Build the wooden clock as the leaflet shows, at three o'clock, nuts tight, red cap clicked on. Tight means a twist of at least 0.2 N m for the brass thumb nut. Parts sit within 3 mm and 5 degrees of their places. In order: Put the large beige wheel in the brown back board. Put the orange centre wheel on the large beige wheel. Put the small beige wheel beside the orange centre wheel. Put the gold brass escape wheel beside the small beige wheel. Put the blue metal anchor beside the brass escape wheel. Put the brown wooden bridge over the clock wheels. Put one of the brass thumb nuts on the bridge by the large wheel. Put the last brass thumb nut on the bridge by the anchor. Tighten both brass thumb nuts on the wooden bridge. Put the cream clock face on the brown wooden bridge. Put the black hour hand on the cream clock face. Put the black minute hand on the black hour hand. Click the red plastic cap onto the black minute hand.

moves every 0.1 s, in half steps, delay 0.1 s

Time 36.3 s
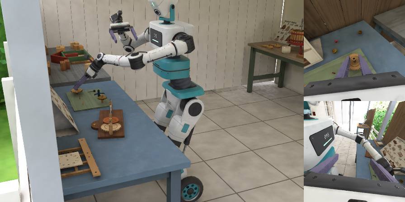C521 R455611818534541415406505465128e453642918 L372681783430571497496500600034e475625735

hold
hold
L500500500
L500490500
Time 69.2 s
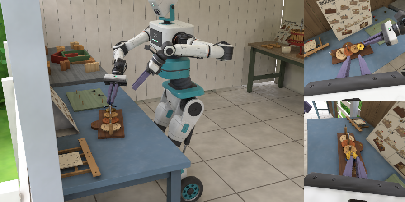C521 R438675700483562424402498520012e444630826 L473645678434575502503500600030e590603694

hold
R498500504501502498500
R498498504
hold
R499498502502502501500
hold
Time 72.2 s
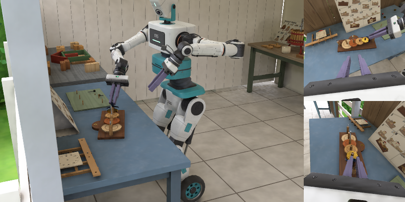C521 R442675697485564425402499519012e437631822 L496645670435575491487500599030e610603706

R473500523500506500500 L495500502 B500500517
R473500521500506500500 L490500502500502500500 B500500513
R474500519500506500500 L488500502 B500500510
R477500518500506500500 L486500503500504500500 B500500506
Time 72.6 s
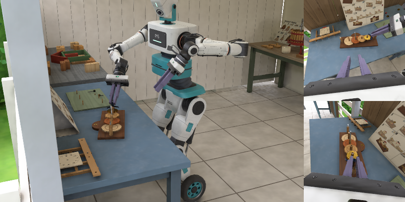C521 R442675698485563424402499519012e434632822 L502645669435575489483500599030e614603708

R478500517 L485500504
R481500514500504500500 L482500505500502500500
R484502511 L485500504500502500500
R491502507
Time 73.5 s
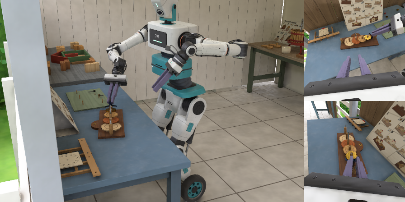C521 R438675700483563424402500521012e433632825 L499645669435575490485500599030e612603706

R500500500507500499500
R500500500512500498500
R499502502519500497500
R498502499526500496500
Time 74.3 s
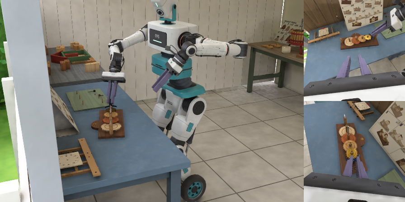C521 R438676700489584447402500521013e440621811 L499645670435575490485500599030e612603706

R498506499521500496500
R500508500514500497500
R500510500
R500512500
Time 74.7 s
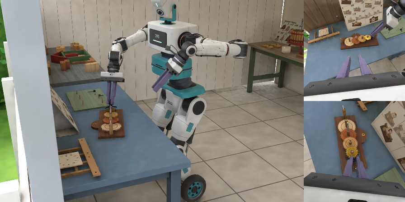C521 R438677700491589456402500521013e446618805 L499645669435575490485500599030e612603706

R499510502
R499506502
hold
hold
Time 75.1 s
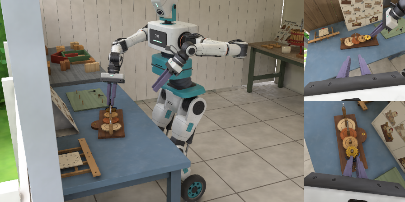C521 R438678700490589456402500521013e445619805 L499645670435575490485500599030e612603706

R500502500500506500500
R498502499500512500500
hold
hold
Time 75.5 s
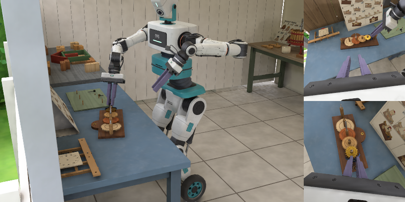C521 R438678700488589456403500526013e446619805 L499645670435575490485500599030e612603706

hold
R500502500500500500518
hold
hold
hold
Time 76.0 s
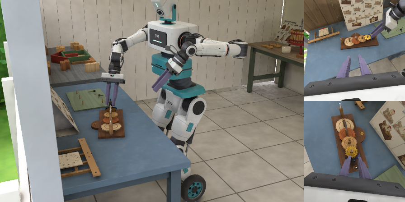C521 R438679700488589457403500526031e446619805 L499645670435575490485500599030e612603706

R500490500
R500474500
R491458505
R479446513497500501500
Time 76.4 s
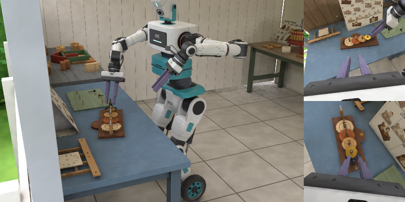C521 R438675700488589456403500526031e445618805 L499645669435575490485500599030e612603706

R461442525496498500500
R443446536493498501500
R432452541493498501500
R432458542493496501500
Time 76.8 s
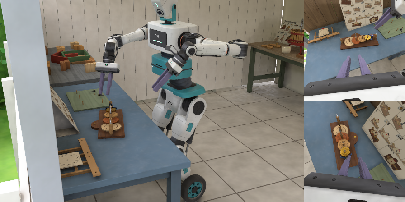C521 R428663706487587453403500525031e437613812 L499645670435575490485500599030e612603706

R437462540495496502500
R446468535496498500500
R458476528496498500500
R468484519
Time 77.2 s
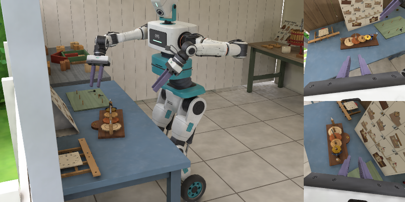C521 R415655715488585449403500523031e429611822 L499645670435575490485500599030e612603706

R480490511
R491496505500500500500
hold
R500502500
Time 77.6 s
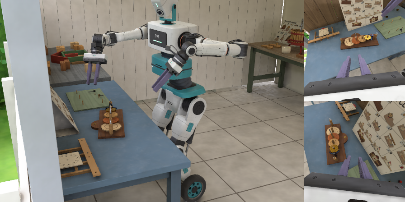C521 R412653717488584448403500522031e427611826 L499645670435575490485500599030e612603706

hold
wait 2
B500500504
B500500512
B500500521
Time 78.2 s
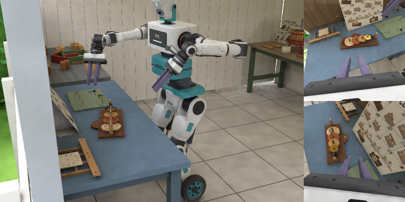C521 R412653716488584448402500522031e427611825 L500645669435575490484500599030e612603706

R503500499 L503500499 B500500530
B500500538
B500500546
R501500498 B500500552
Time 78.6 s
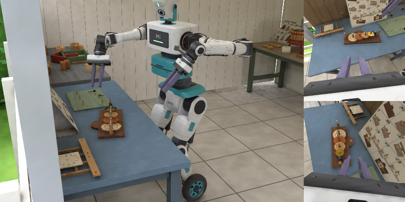C521 R421654706493584447401500514031e427611816 L513645667436575484476500597030e622603713

L503500499 B500500559
B500500565
R503498499 B500500570
B500500573
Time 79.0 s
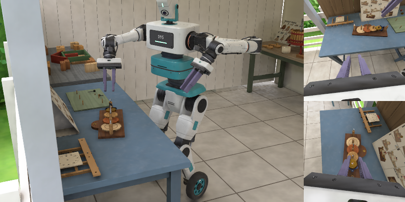C521 R447654685504584447400500493031e431611790 L544645665441575471457500590030e644603736

B500500577
B500500580
L502500501 B500500581
B500500582
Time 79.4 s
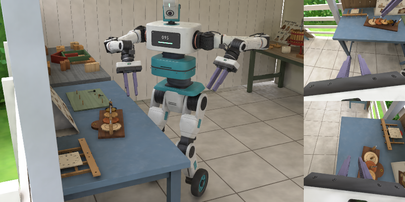C521 R481653667516584449405500470031e441611766 L581645671449575458437500577030e661603764

B500500581
B500500580
B500500578
B500500575
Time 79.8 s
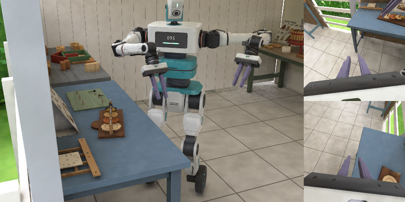C521 R520653658528584454415500448031e457611744 L615645687461575447420500560030e670603796

B500500570
L498500499 B500500565
B500500560
R498500499 B500500554
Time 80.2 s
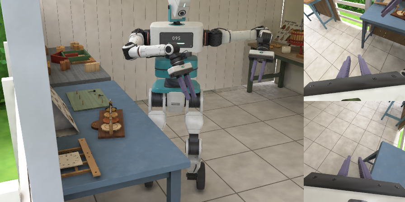C521 R554653658537584461428500431031e473611730 L641645706473575440409500542030e672603823

B500500547
L498500499 B500500539
B500500531
R498500499 B500500523
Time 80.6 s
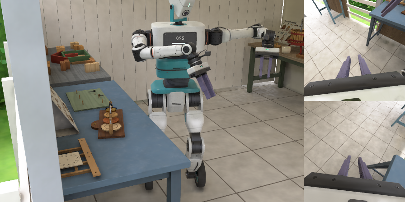C521 R575653662542584466438500422031e485611722 L655645721481575437404500529030e671603840

B500500514
R496500500 L499500497
B505500501
B515500500
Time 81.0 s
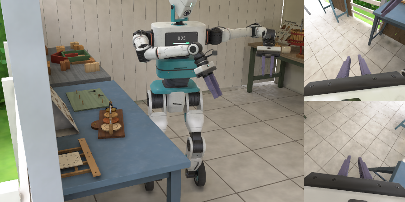C521 R581653664543584468441500420031e487611721 L659645725483575436403500525030e670603843

B526500500
B536500500
L499502497 B544500500
R501502498 B551500500
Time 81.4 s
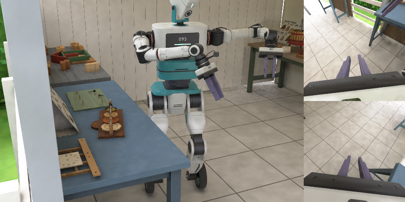C521 R582653651543584468441500420031e489611706 L660645713483575436403500525030e672603828

B558500500
B563500500
B566500500
B567500500
